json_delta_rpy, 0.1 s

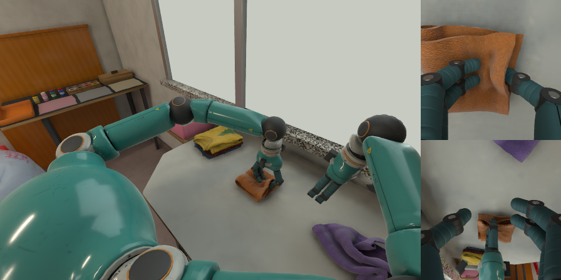R 581 -263 134, 7 33 -94, -99 -9 -10, 49, tips 0 -33 145, 12 32 146, -12 33 146. L 576 -87 33, 5 6 -100, 1 -100 -6, 27, tips 0 23 146, 12 -20 147, -12 -21 146. Base. Camera 105 -405 598, 50 66 -56, 77 -64 -8

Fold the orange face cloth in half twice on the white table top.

{"left": {"position": {"x": -0.3, "y": -1.5, "z": 0.1}, "grip": 0.29, "thumb": {"thumb_x": 0.0, "thumb_y": 1.1, "thumb_z": 0.1}}}
